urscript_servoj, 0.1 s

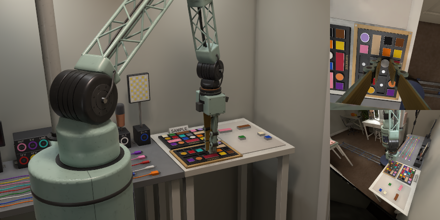R joints -33 52 114 0 15 33, 615 378 40, 0 0 -100, -1 -100 0, 26. Torso joints 226. Base. Camera -183 -1168 795, 34 88 -32, 93 -37 -4
servoj([-0.5739, 0.9005, 1.9874, 0.0027, 0.2589, 0.5818])
rq_move(217)
set_torso([0.226])
set_base([0.000, 0.000, 0.0000])

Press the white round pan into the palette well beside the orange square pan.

rq_move(195)
